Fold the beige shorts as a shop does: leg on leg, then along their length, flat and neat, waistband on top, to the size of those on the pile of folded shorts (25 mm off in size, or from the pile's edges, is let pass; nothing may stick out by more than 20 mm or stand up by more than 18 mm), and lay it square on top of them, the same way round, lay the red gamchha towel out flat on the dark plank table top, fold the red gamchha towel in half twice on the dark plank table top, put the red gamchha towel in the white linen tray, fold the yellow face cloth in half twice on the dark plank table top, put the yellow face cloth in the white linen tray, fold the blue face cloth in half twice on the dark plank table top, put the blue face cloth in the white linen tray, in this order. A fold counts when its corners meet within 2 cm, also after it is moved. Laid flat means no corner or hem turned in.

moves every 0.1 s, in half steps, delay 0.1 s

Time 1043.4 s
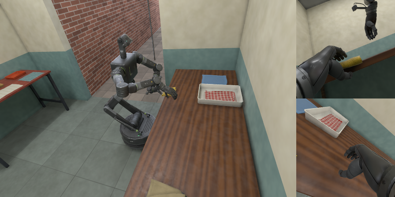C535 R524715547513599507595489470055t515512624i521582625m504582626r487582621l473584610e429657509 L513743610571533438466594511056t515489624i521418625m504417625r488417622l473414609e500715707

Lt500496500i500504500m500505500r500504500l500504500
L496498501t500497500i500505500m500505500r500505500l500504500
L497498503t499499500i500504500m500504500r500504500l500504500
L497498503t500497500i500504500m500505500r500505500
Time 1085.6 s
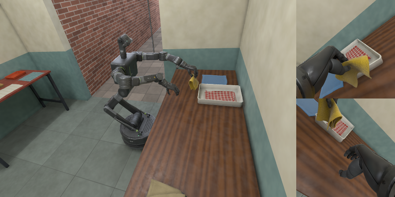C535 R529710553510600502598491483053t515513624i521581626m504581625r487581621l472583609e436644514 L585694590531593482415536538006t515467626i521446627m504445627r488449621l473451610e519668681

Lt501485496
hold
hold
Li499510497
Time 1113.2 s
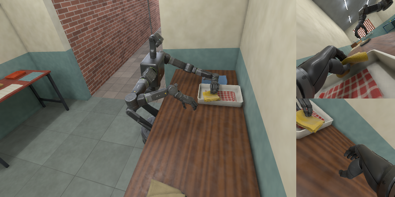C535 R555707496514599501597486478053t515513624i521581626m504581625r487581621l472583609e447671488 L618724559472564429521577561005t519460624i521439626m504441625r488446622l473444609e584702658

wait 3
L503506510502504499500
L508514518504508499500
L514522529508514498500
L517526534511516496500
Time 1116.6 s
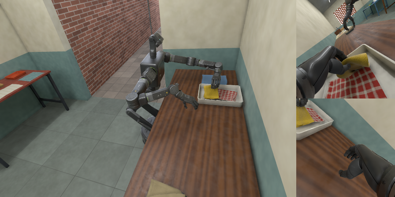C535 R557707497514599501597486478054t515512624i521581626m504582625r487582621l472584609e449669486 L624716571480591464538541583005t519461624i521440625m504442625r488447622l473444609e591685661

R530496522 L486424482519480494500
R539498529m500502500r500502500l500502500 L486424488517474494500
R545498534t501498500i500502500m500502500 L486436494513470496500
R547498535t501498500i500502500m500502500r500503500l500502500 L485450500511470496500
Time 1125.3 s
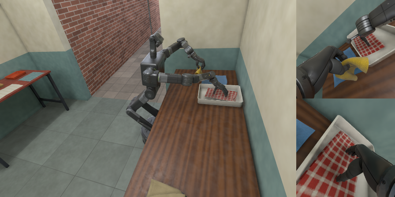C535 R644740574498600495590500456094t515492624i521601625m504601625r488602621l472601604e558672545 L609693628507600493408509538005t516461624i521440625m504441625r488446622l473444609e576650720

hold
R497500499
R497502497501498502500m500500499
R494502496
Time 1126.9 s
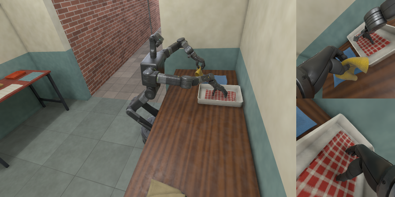C535 R640740569499600495596499471092t516494624i521601625m504601625r488602621l472601604e555671533 L608693628507600493408509538005t516461624i521440625m504441625r488446622l473444609e576650720

R493502492
Ri500500501
hold
hold
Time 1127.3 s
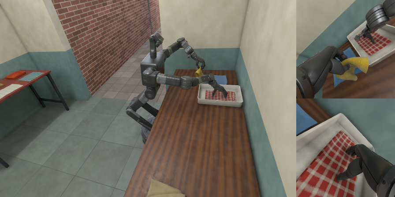C535 R640740568499600495596500474091t515496625i520601625m504601625r488602621l472601604e554671531 L608693628507600493408509538005t516461624i521440625m504441625r488446622l473444609e576650720

hold
hold
R497484497t500501500i501501500m500499500
R497466497
R494442496t500499500e496464489
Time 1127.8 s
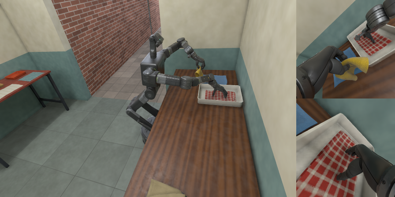C535 R639740568498600495596500474090t515496625i521600626m504601625r488602621l472601604e554671531 L609693628507600493408509538005t516461624i521440625m504441625r488446622l473444609e576650720

R487426492t500496500m500501500e494454481
R475418481500502500500e485452467
R461422471502504499500e474454452
R447428460502506499500
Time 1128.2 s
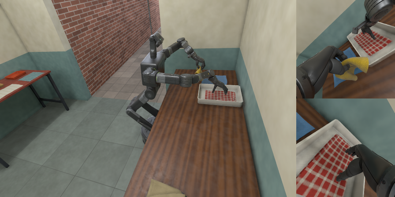C535 R637727566498600495596500473093t515493625i521600626m504601625r488602621l472601604e552663527 L609693628507600493408509538005t516461624i521440625m504441625r488446622l473444609e576650720

R439438455502506499500
R437456455
R439470455502502499500
R439480455
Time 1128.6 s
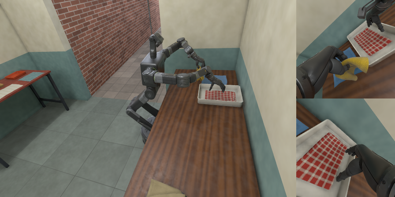C535 R627715558499600497595500470093t515493624i521600626m504601625r488602621l472601604e544655515 L608693628507600493408509538005t516461624i521440625m504441625r488446622l473444609e576650720

R437486455502500499500e449488445
R435488454501500497500e442492443
R433490454503500495500e435494443
R430490451502500493500
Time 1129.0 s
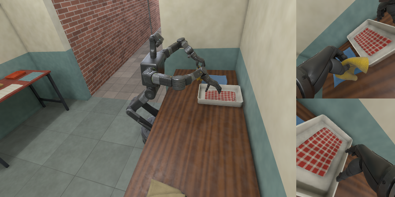C535 R615712549501600497595499469093t515493624i521600626m504601625r488602621l472601604e534653503 L608694628507600493408509538005t516461624i521440625m504441625r488446622l473444609e576650720

R427492450502500493500
R427494450502500493500
R425494451503500491500
R422494447503500489500
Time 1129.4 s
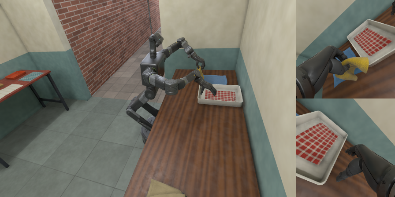C535 R601711540506600499595494469093t515493624i521601626m504601625r488602621l472601604e519654492 L608693628507600493408509538005t516461624i521440625m504441625r488446622l473444609e576650720

R420496446503500489500e395508460
R433496454501500491500e406510469
R449498466e426510478
R472500484501498497500e456508489
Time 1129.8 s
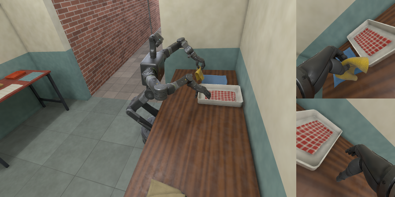C535 R587710530514599500594487469093t515493624i521601626m504601625r488602621l472601604e499656484 L608693628507600493408509538005t516461624i521440625m504441625r488446622l473444609e576650720

hold
hold
hold
R500498500
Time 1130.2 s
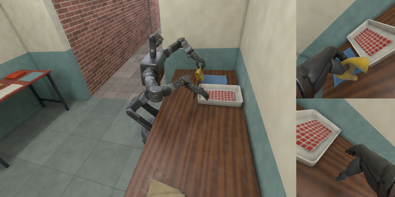C535 R584710528515599501594486470093t515493624i521600626m504601625r488602621l472601604e493657482 L608693628507600493408509538005t516461624i521440625m504441625r488446622l473444609e576650720

hold
hold
hold
B497500500
B490500500
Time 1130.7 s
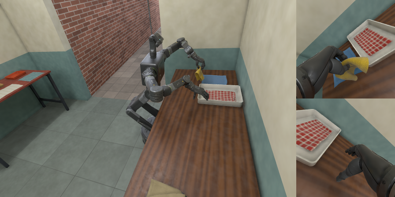C535 R584710527515599501594486470093t515493624i521601626m504601625r488602621l472601604e493657482 L608693628507600493408509538005t516461624i521440625m504441625r488446622l473444609e576650720

B479500500
B467501500
B456501499
B448501499
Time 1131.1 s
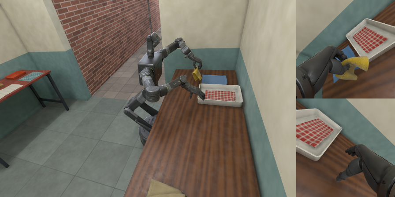C535 R574711531514599501594487470093t515493624i521601626m504601625r488602621l472601604e485657485 L599694631507600493408509538005t516461624i521440625m504441625r488446622l473444609e568650723

B442501499
B437501500
B435501499
B435501499
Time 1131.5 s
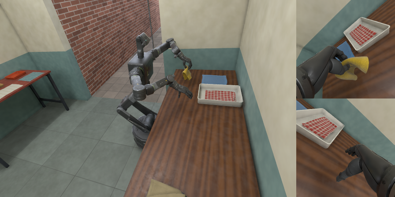C535 R549710539515599501594486470093t515493625i521601626m504601625r488602621l472601604e462657493 L574693639507600493408509538005t516461624i521440625m504441625r488446622l473444609e545650730

B435501499
B439501500
B445501500
B452501499
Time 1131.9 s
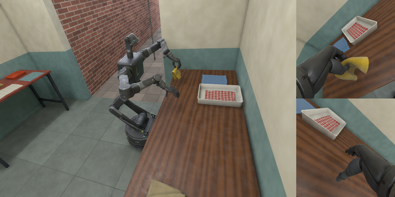C535 R523710548515599501594486469093t515493624i521600626m504601625r488602621l472601604e436657502 L548693648507600493408509538005t516461624i521440625m504441625r488446622l473444609e520650739

B461500499
B472500500
B482500500
hold
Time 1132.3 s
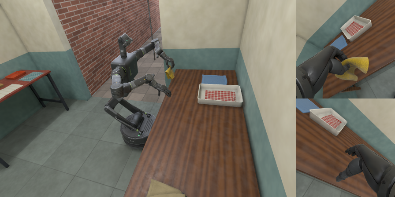C535 R508710553515599501594486469093t515493624i521600626m504601625r488602621l472601604e419657507 L534693653507600493408509538005t516461624i521440625m504441625r488446622l473444609e503650744

hold
B500500500
hold
L492496494
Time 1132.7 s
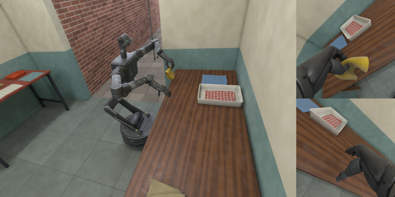C535 R509711552514599501594487469093t515493624i521601626m504601625r488602621l472601604e418657508 L534694652506600493408509538005t516461624i521440625m504441625r488446622l473444609e502650745

L488500483
L486506463501500502500
L484512444
L482516432501500504500
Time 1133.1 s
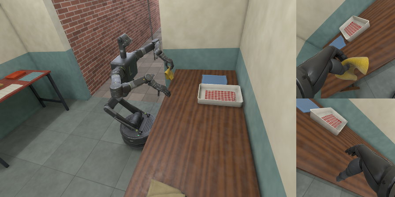C535 R508710553515599501594486469093t515493624i521601626m504601625r488602621l472601604e417657508 L532694648506600493408508538005t516461624i521440625m504441625r488446622l473444609e504649742

L481520430
L482522432501500504500e536494423
L480524433501500504500e532492424
L483524436501500504500
